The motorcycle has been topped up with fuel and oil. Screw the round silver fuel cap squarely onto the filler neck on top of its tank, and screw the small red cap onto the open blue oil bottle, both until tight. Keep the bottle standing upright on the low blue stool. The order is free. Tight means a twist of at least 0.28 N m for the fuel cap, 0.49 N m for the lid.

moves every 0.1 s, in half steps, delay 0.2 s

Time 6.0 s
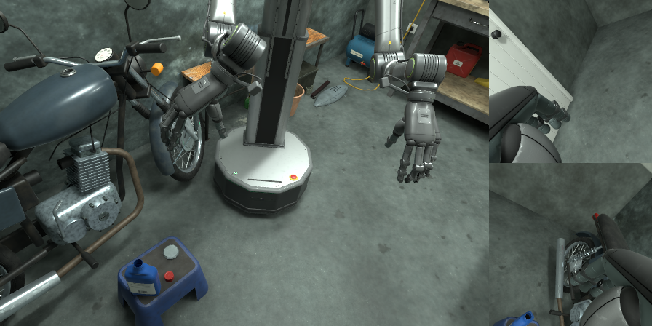C545 R479631398500600500408500460114t518487647i525624648m505625649r485625645l467623622e488609489 L616645408500600500502500600114t518513647i525376648m505376649r485375645l467377622e634628509

R499548501e500546497 L500546503e499548496
R499548501e500546497 L500548503e499548496
R499546501e499546496 L500546503e499548496
R500548503e500546497 L499548501e499548496
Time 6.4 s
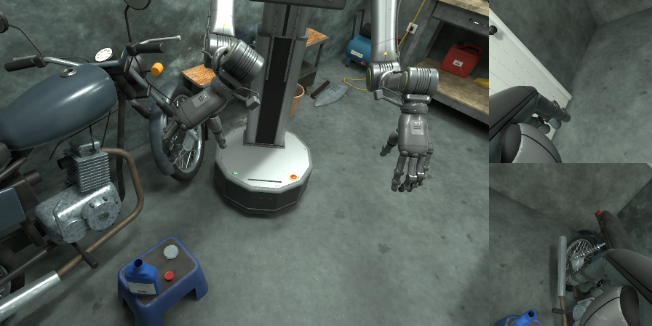C545 R479641398500600500408500460114t518487647i525624648m505625649r485625645l467623622e488619489 L616655408500600500502500600114t518513647i525376648m505376649r485375645l467377622e634638509

R500550503e500548497 L499550501e499548496
R500548503e500548497 L499548501e499548496
R500550503e500548497 L500550503e499548496
R500548503e500546497 L500546503e499548496
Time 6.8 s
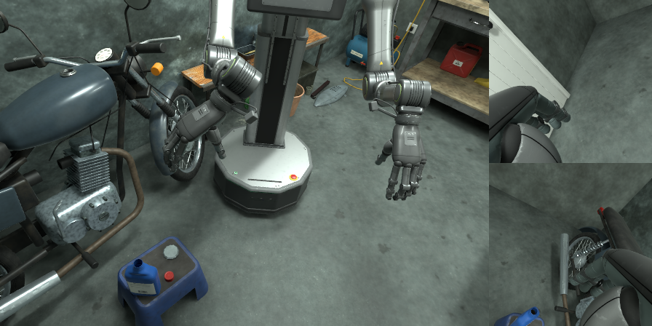C545 R479651398500600500408500460114t518487647i525624648m505625649r485625645l467623622e488628489 L616665408500600500502500600114t518513647i525376648m505376649r485375645l467377622e634647509

R500546503e500546497 L500546503e499546496
R499548501e500546497 L500548503e500548497
R499548501e500546497 L499548501e499548496
R499548501e500546497 L499548501e499548496
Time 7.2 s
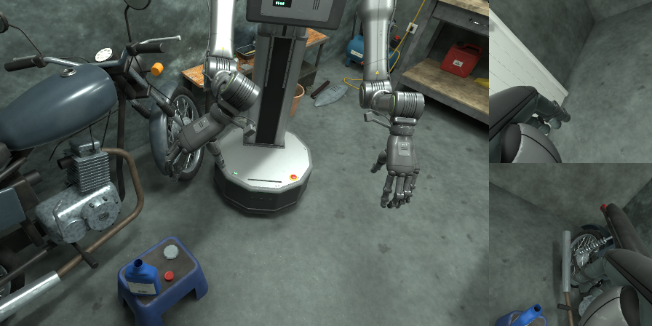C545 R479660398500600500408500460114t518487647i525624648m505625649r485625645l467623622e488637489 L616674408500600500502500600114t518513647i525376648m505376649r485375645l467377622e634656509

R500548503e500548497 L499548501e499548496
R500550503e500548497 L500550503e500548497
R500548503e500548497 L501548501e500548497
R500550503e500548497 L501550501e500548497
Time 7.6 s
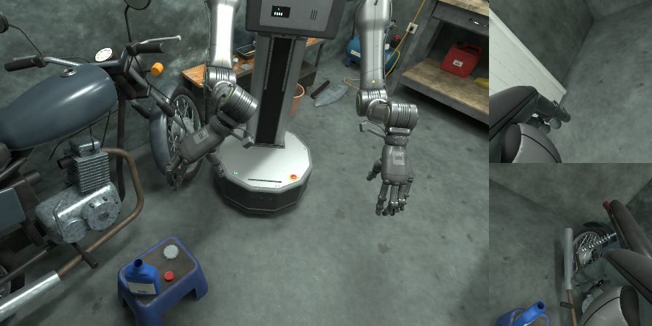C545 R479668398500600500408500460114t518487647i525624648m505625649r485625645l467623622e488646489 L615683408500600500502500600114t518513647i525376648m505376649r485375645l467377622e634666509

R500546503e500546497 L501546501e499548496
R500548503e500546497 L500548503e499548496
R499548501e500546497 L499548501e497548497
R499548501e500546497 L499548501e497548497
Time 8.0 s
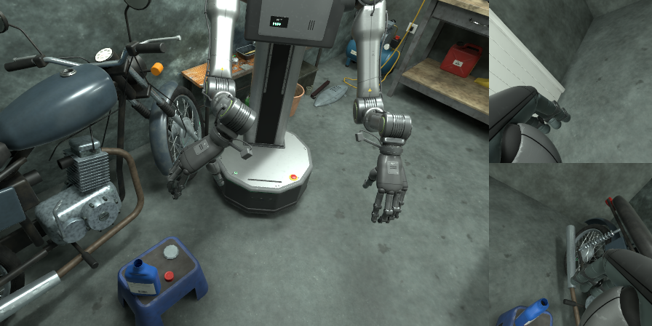C545 R479679399500600500408500460114t518487647i525624648m505625649r485625645l467623622e488656489 L616693408500600500502500600114t518513647i525376648m505376649r485375645l467377622e634675509

R499548501e500546497 L499548501e499548496
R500546503e500546497 L500546503e499548496
R500548503e500548497 L500546503e500548497
R500548503e500548497 L500546503e500548497
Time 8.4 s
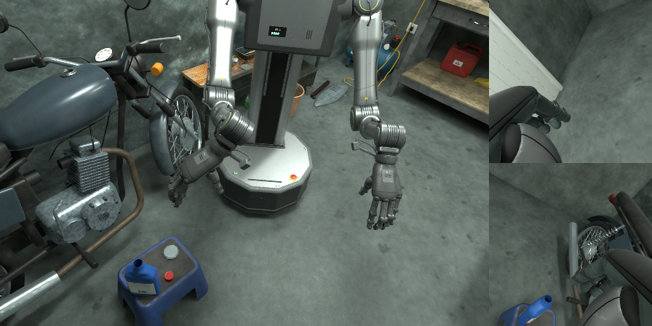C545 R479687398500600500408500460114t518487647i525624648m505625649r485625645l467623622e488665489 L616701408500600500502500600114t518513647i525376648m505376649r485375645l467377622e634684509

R501550501e500548497 L499550501e500548497
R500550500e500548497 L500550500e500548497
R499546501e500548497 L500548500e499548496
R499546501e500548497 L500546503e500548497
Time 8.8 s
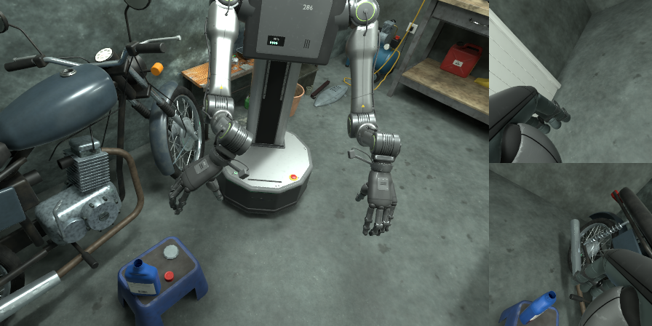C545 R479696399500600500408500460114t518487647i525624648m505625649r485625645l467623622e488674489 L616710408500600500502500600114t518513647i525376648m505376649r485375645l467377622e634693509

R500544503e500548497 L500544503e500548497
R500542503e500546497 L500540503e500546494
R500534503e499542496 L500534500e502542493
R499526501e499532496 L500526500e500532494
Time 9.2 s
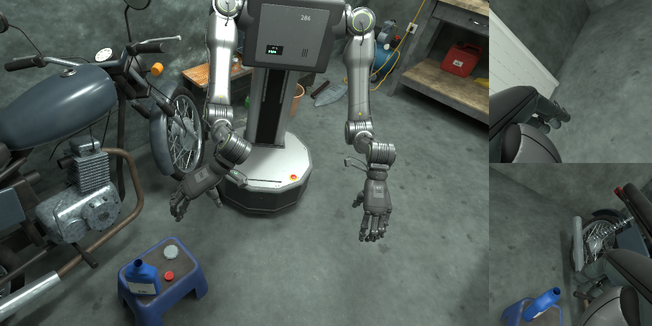C545 R479706399500600500408500460114t518487647i525624648m505625649r485625645l467623622e488683489 L616720408500600500502500600114t518513647i525376648m505376649r485375645l467377622e634703509

R500518500e500520497 L499518501e499522496
R501510501 L500510503
R500504503
hold
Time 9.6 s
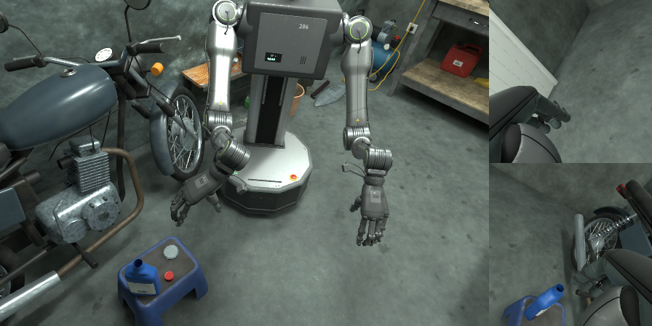C545 R479710398500600500408500460114t518487647i525624648m505625649r485625645l467623622e488688488 L616724408500600500502500600114t518513647i525376648m505376649r485375645l467377622e634707508

hold
L499500501
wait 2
R499500501 L500500500
R500504500e500506497 L500504500e500506497
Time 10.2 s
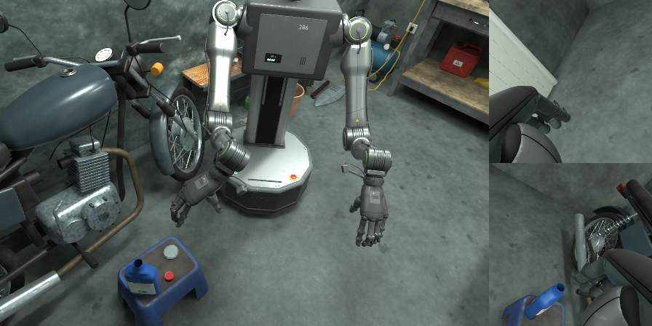C545 R479710399500600500408500460114t518487647i525624648m505625649r485625645l467623622e488688488 L616725408500600500502500600114t518513647i525376648m505376649r485375645l467377622e634708508

R501512501e500514497 L499512501e500514497
R501522501e501522499 L500520503e500524497
R500530503e500530500 L500530503e499530499
R499538501e500538500 L501538501e499538499
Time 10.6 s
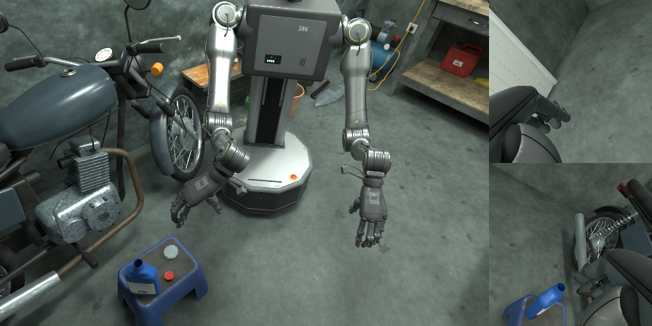C545 R479713398500600500408500460114t518487647i525624648m505625649r485625645l467623622e488690488 L616727408500600500502500600114t518513647i525376648m505376649r485375645l467377622e634710508

R499548501e500546500 L500548500e499546499
R499554501e500550500 L500554500e497550500
R500558503e501552501 L499558501e497552503
R500556503e501550501 L500556503e497550503
